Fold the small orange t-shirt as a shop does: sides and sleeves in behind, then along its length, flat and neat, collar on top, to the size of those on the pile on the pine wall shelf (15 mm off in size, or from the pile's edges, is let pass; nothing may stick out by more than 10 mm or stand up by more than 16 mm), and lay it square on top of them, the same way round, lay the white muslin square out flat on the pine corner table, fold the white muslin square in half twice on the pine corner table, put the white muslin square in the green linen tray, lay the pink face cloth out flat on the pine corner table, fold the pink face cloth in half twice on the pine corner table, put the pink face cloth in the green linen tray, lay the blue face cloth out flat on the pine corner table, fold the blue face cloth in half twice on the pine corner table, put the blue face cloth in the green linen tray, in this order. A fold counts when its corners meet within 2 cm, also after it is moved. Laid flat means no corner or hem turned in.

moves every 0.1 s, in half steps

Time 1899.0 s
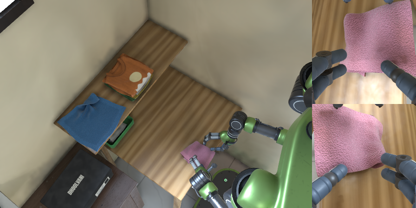C564 R551912389425565488438436544045t500468645i512531647m488531646e656844365 L535912365486565575562564455045t500532645i512469646m488469646e578844262

R549502477 L540502469
R546502474503500503500 L544502468503500503500
R545506472503500503500 L542504469
R541510471504500505500 L541508471504500505500
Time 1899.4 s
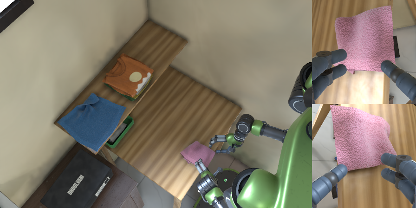C564 R558912386424564489438435544045t500468645i512531647m488531646e663839362 L540912361485564575561566456045t500532645i512469646m488469646e579841254

R538516474504500507500 L537516473504500507500
R531522479508500510500 L531524479507500508500
R526530483508500512500 L524530483508500510500
R519536487508500512500 L519536487510500511500
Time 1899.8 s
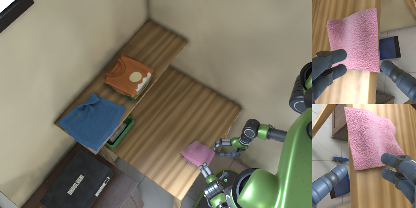C564 R564915381421561491442430541045t500468645i512531647m488531646e670836362 L546915357482561577559570458045t500532645i512469646m488469646e576838247

R514538491508500512500 L513538489508500512500
R509538495508500510500 L508538493508500512500
R505536496507500508500 L505536496507500508500
R502534499504500507500 L502534499504500507500
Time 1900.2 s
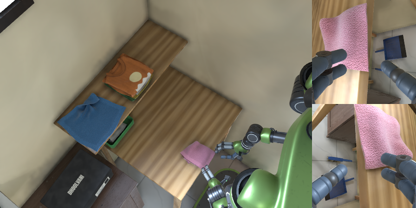C564 R565921380417556493446425538045t500468645i512531647m488531646e672835364 L548921355479556580554575462045t500532645i512469646m488469646e570837244

R500528500504500505500 L500526500504500505500
hold
L500508500
hold
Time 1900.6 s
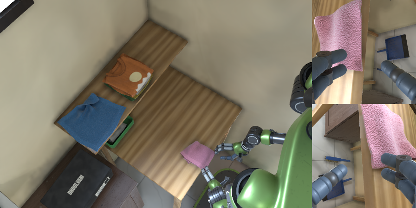C564 R565924380416554494448423537045t500468645i512531647m488531646e672835365 L548924355477554581552577463045t500532645i512469646m488469646e569838244

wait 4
R498500501 L499500503
hold
hold
hold
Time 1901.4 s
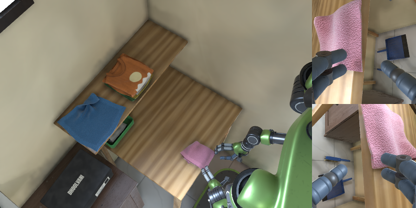C564 R565924380416554494448423537045t500468645i512531647m488531646e672836365 L548925356477554581552577463045t500532645i512469646m488469646e569838245

R494500496496496499500 L493494492496498499500
R489498491491492499500 L486488484493494498500
R485498486487490500500 L479482475489492499500
R482496483485488501500 L476480474489490498500
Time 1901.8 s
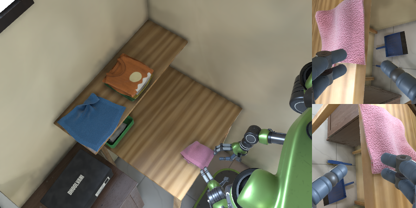C564 R564924379417554489446425538045t500468645i512531647m488531646e669837364 L546923353476558578554575462045t500532645i512469646m488469646e571837244

R481496481485488501500 L474478473487490498500
R478496480485488501500 L474478473486490496500
R477498476488486502500 L470476474486490496500
R473500471489486504500 L467474477485490494500
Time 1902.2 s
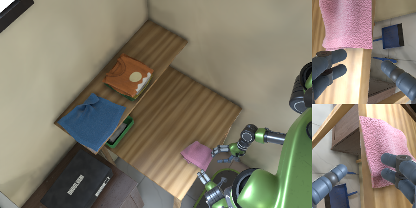C564 R560924375417552479444427540045t500468645i512531647m488531646e666839364 L541919349473564572557571459045t500532645i512469646m488469646e578836244

R469500466489486506500 L465472478484490495500
R469500464489488506500 L461470479481490494500
R468500462489488506500 L462472481481490494500
R469502464491490505500 L463474483483490493500
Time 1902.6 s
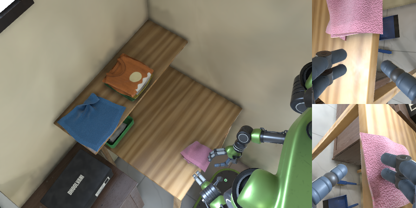C564 R555924369417548471444428540045t500468645i512531647m488531646e663841370 L536915345471571564562565456045t500532645i512469646m488469646e586836249

R472502467493492504500 L468480486485492494500
R473502471495492504500 L471484489488494496500
R476502474 L477490493490496497500
R478504478496496501500 L478492497492496496500
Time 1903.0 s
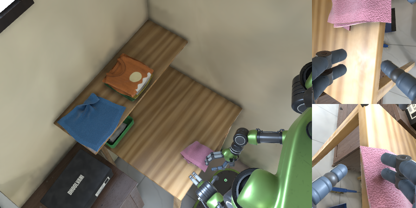C564 R551924365418546467443428540045t500468645i512531647m488531646e661843375 L531913343471576559565560454045t500532645i512469646m488469646e589838254

R480504477 L480494498492496496500
R478504480498498501500 L482496498492496496500
R480504479499498503500 L483496499492498496500
R481504481499496503500 L483496499493498498500
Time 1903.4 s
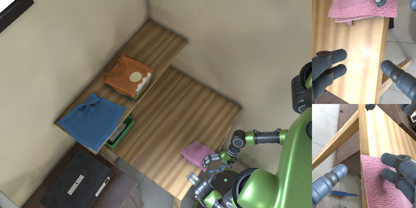C564 R548925361418545465444428540045t500468645i512531647m488531646e659844379 L528912343472579555567557453045t500532645i512469646m488469646e589839258

R487502486498498501500 L487498500
L493500498
hold
R499500498
hold
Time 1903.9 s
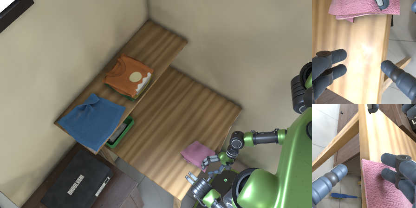C564 R547925360418545464443428540045t500468645i512531647m488531646e657845380 L527912343472579554567556452045t500532645i512469646m488469646e588840260

hold
R490500508
R480502515
R473502520
